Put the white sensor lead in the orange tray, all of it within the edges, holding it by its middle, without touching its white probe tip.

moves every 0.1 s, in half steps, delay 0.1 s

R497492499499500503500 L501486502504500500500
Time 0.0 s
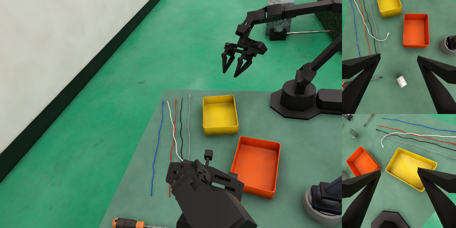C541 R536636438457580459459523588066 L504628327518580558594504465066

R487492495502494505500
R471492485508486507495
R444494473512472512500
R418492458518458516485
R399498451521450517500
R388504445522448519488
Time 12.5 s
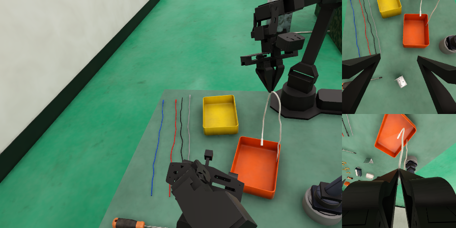C541 R553617380501589455598509520002 L504628327519579558594504465066

R461554412497524493500
R457546410497532488500
R454536409496536486500
R454528413494538487500
R456526421494540487500
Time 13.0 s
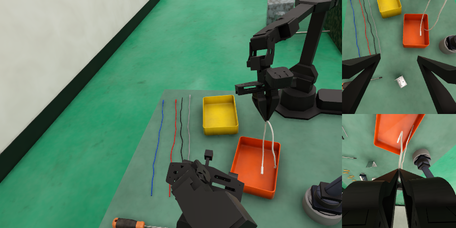C541 R546629364500589455600501501002 L504628327519579558594504465066

R461524432494540487500
R467524447493542485500
R477524469492542486500
R486522489492542486500
R499522513494540487500
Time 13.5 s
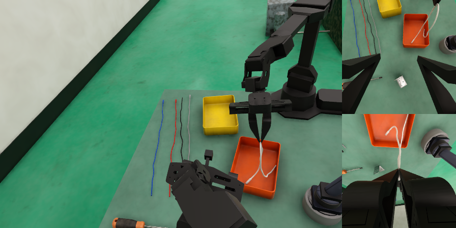C541 R539636354497588453595488471002 L504628327519579558594504465066

R509522529494538487500
R513514538493532490500
R512504536491528495500
R510498526
R506490513494510501500
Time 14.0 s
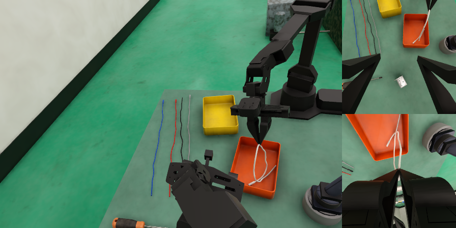C541 R541644359495588454584479450002 L504628327519579558594504465066

hold
hold
hold
R504494509494510501500
R509508520493518499500
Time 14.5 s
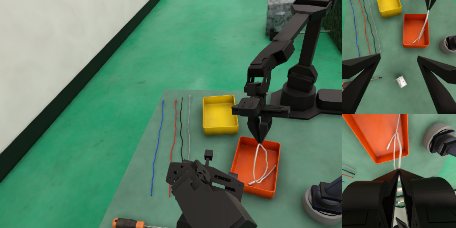C541 R542645360495588454583478449002 L504628327519579558594504465066

R514522531495530494500
R516528536498536490500
R518534540500540489500
R517540538502540490500
R516546535502540490500
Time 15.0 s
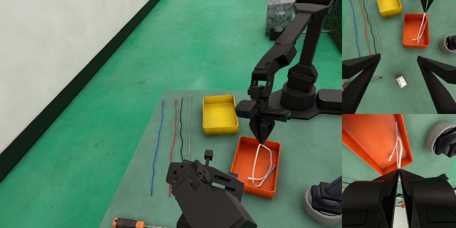C541 R545653366492589456567472432002 L504628327519579558594504465066

R515550528504540489500
R512556521504540489500
R508562514504540489500
R503566507504538489500
R500566504504538489500
